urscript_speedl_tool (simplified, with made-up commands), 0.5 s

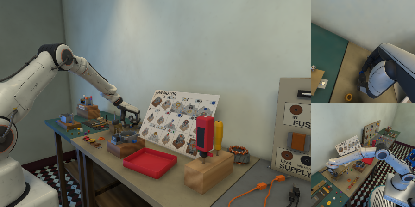R -167 362 1172, 3 100 1, 88 -3 47, 0, tips 24 51 155, 26 81 156, 9 61 101, -14 57 90, -30 56 81. Base. Camera 366, 0 17 99, 100 1 0

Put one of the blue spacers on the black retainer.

speedl(in_tool([-0.002, 0.000, -0.017, 0.00, 0.00, 0.00]), a=5)
rq_move(255)
set_thumb([0.000, 0.000, 0.000])
set_index([0.000, 0.000, 0.000])
set_middle([0.000, 0.003, -0.010])
set_ring([0.000, 0.002, -0.007])
set_little([-0.001, 0.002, -0.006])
set_base([0.000, 0.000, 0.000])
